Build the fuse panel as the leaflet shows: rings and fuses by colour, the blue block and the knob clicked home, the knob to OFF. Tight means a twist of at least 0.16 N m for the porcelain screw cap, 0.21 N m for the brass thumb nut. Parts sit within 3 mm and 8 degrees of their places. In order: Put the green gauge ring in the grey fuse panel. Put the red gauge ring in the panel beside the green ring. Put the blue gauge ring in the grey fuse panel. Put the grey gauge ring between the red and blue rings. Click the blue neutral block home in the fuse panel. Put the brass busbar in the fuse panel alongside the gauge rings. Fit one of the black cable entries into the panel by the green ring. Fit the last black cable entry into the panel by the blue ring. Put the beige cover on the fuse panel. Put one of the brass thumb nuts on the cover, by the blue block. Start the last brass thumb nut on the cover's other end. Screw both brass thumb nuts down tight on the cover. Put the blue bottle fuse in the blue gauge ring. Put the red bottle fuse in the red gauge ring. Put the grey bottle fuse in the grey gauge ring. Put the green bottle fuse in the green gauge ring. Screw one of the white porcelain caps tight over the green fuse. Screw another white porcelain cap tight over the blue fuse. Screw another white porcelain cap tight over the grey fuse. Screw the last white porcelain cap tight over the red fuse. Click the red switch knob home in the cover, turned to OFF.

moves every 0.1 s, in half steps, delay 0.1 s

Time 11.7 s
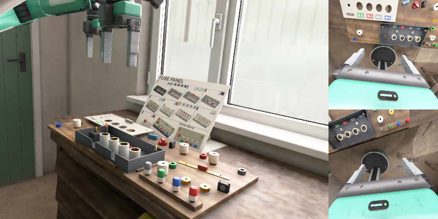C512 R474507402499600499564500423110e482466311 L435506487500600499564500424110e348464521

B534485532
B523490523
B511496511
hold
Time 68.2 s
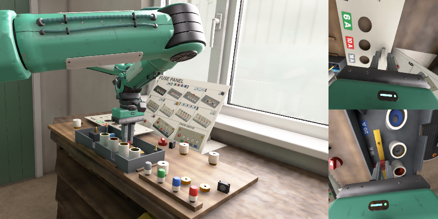C512 R469580461501600499427500431013e500487382 L458573539501600499572500570023e366502527

R499500498500500500510
R499500498500500500509
R499500498
hold
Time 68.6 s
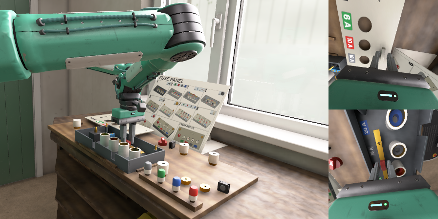C512 R469580461501600499427500431022e500487382 L458573539501600499572500570023e366502527

hold
hold
R499482498
R502466499500496500500
R507458502500488500500
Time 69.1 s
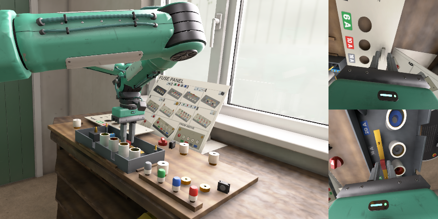C512 R469577461501600499428500430022e500485381 L458573539501600499572500570023e366502527

R515460505500478500500
R529472509502460499500e500494494
R541490514500444500503e502506499
R557498520500426500500e503518503
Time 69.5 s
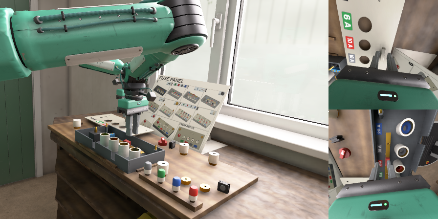C512 R476571463501600499451500413024e501484380 L458573539501600499572500570023e366502527

R568500524500410500500
R575498525500400500500
R577498526502396499500
R576498527502396499500
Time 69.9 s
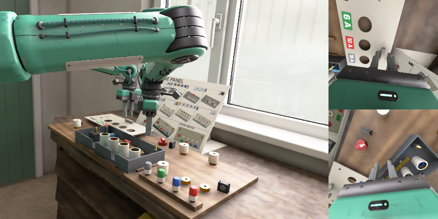C512 R492571469500600499521499402025e502490380 L458573539501600499572500570023e366502527

R573498524500400500500e495522522
R565498523502410499500
R555500518502424499500
R543508513500442497500
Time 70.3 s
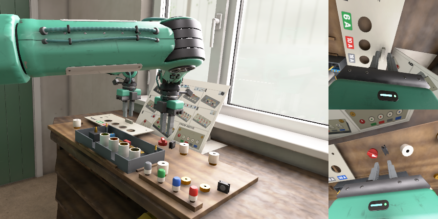C512 R506572474500600499577500436025e501494383 L458573539501600499572500570023e366502527

R529516509500460497500
R514520504502478499500
R504518502500490500500
R502510499
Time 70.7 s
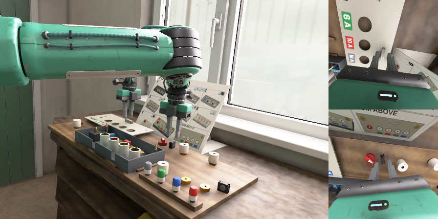C512 R511576475500600499588499453025e501498385 L458573539501600499572500570023e366502527

hold
R499496498502500499500
hold
R499498498
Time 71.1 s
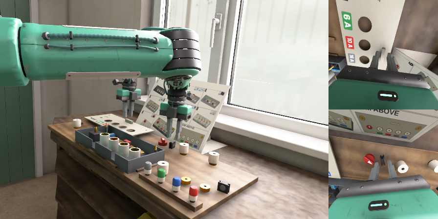C512 R511576475501600499589499454025e501498385 L458573539501600499572500570023e366502527

hold
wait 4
R497510500
R497522500500502500500
R497528500
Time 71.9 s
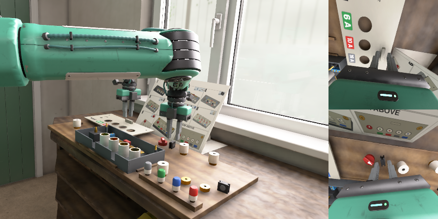C512 R511579475501600499588499453025e500499386 L458573539501600499572500570023e366502527

R497526500
R499520498
R499510498
hold
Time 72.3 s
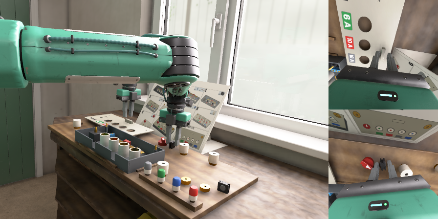C512 R511583475501600499588499453025e500502386 L458573539501600499572500570023e366502527

hold
R499498498500500500475
hold
hold
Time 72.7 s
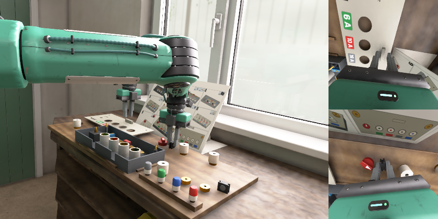C512 R511584475501600499588499453012e500502387 L458573539501600499572500570023e366502527

hold
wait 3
R495482497500502500500
R490464495500506500500
R478440493500518500500
